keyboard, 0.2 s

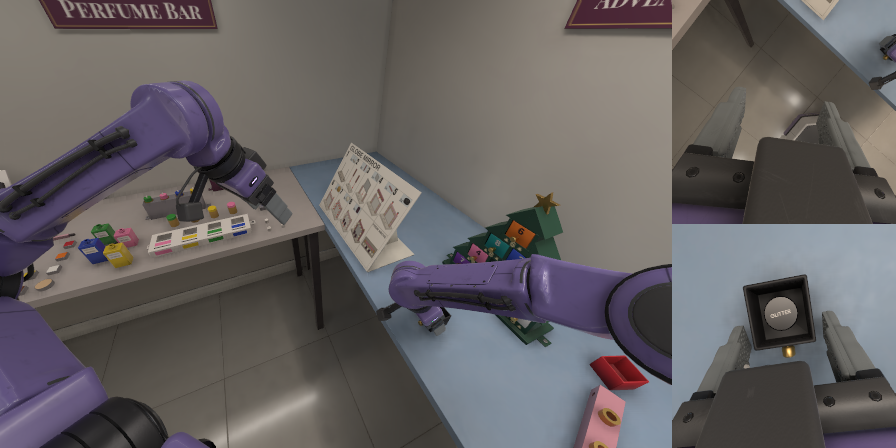R 241 586 348, 44 88 19, 40 0 -92, 72. L -129 269 387, 28 88 37, 80 0 -60, 72. Base. Camera 1468, 0 62 78, 100 0 0

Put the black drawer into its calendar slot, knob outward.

R> x28
